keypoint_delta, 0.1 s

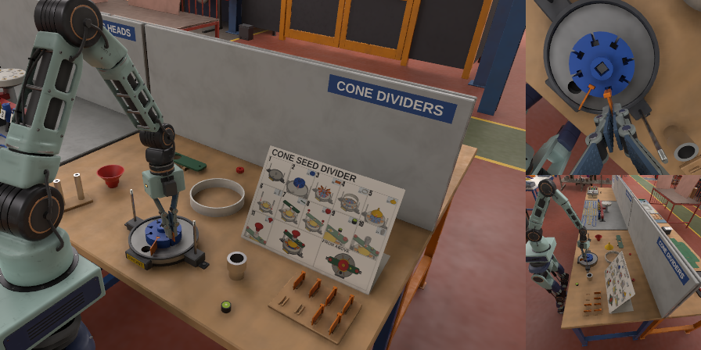R -221 762 946, 8 99 -12, 84 0 55, 2. Base. Camera 1714, 3 52 86, 100 -5 0

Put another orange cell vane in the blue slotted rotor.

R500502500504500502497500497 B500500500
